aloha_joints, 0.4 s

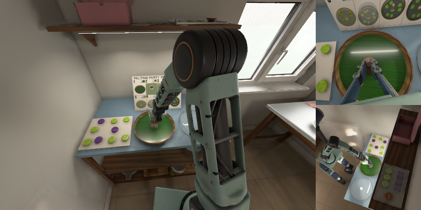R joints -26 27 0 122 3 6 -2, 503 227 75, 38 19 -90, 42 -91 -1, 15. Torso joints 369. Camera 3 144 673, 74 8 -66, 11 -99 0
[-0.453, 0.470, -0.007, 2.124, 0.045, 0.107, -0.029, 0.11, 0.369]

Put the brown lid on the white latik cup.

[-0.452, 0.480, -0.006, 2.124, 0.045, 0.096, -0.029, 0.08, 0.369]
